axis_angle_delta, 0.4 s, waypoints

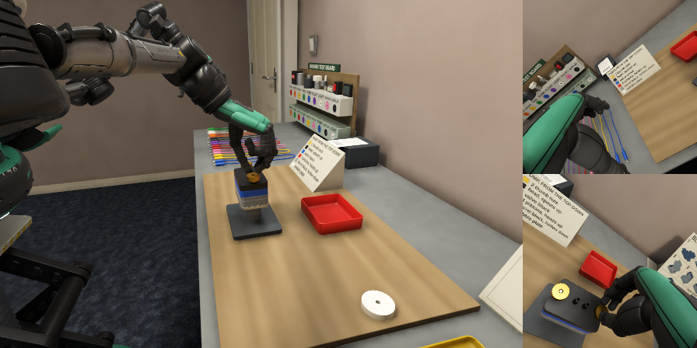R 565 -12 962, 1 0 -100, 100 -6 1, 7, tips 15 36 125, 23 58 125, 6 57 125, -10 40 66, -21 39 60. L 489 325 1068, 0 0 -100, -100 0 0, 96, tips 15 12 123, 21 -106 124, 4 -106 125, -12 -107 122, -28 -104 102. Camera 472 -537 1165, 19 90 -39, 98 -22 -3

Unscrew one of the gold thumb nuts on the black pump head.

right position: 0.1 -0.1 -0.1; rotation: 0.00 0.00 -1.00 51.5; gripper: 0.7; thumb: 0.0 0.0 0.0; index: 0.1 0.0 0.1; middle: 0.0 0.1 0.1; ring: 0.0 0.0 0.0; little: 0.0 0.0 0.0
left position: 0.0 0.0 -0.1
